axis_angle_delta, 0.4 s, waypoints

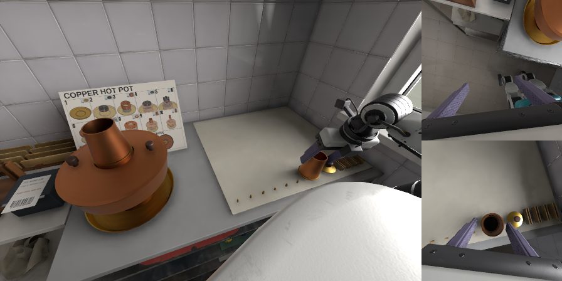R 201 -591 952, 26 -23 -94, -65 -76 0, 80. L 331 290 1129, 0 0 -100, 0 -100 0, 128. Base. Head -40 40. Camera 136 -54 1367, 59 -49 -64, -64 -77 0

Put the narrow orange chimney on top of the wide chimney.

right position: 0.0 0.0 0.1; gripper: 4.0
left position: 0.0 0.0 0.0
base: 0.0 0.0 0.0
